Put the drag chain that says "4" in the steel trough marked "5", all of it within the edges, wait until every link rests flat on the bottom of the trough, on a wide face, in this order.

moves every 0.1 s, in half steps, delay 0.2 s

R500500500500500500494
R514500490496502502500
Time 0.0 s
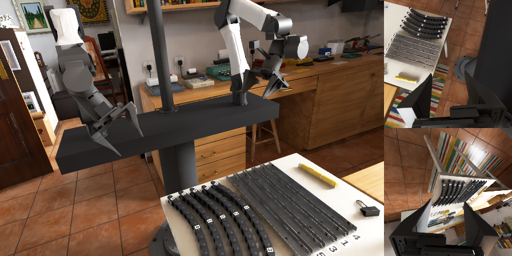C525 R452570388558579481572462558075 L544556434456582465433496574075

R535502476491504506485
R560506453485508512500
R579512435479512517489
R591518424475516519500
R599522427474516521491
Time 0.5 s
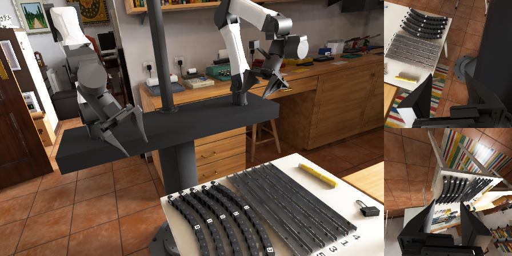C525 R459571383553581474576470558048 L544556434456582465433496574075

R600522429474514521500
R600522432475514519496
R585536441480512516500
R563558453485508512500
R534570467
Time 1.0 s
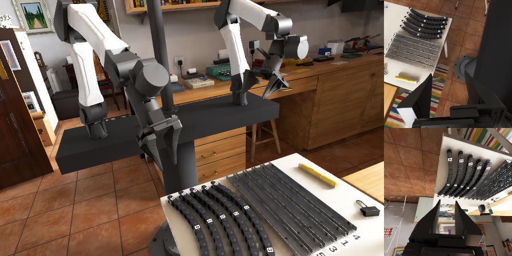C525 R481576366534580451586495552034 L544556434456582465433496574075

R518566476498502503500
R513544487
R508520491
hold
hold
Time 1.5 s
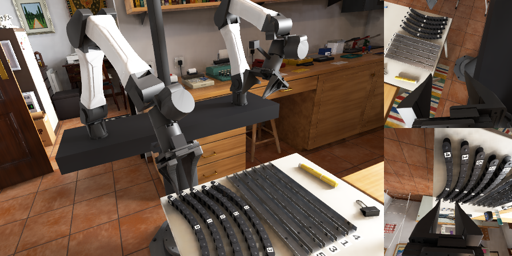C525 R487589360529580447587501549034 L544556434456582465433496574075

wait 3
R503520488500500500497
R506542480499500502497
R507564478
R505572482501502503500
R502564487
R500552493
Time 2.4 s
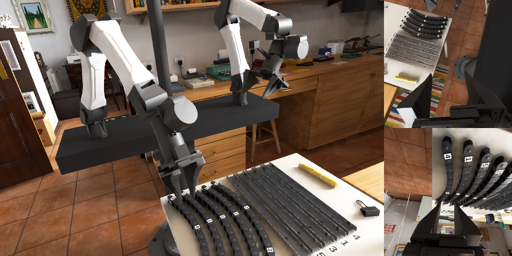C525 R488596357529580447587501549031 L544556434456582465433496574075

R499536497
R498530499
R494522501
R493514500501500503500
R493508500
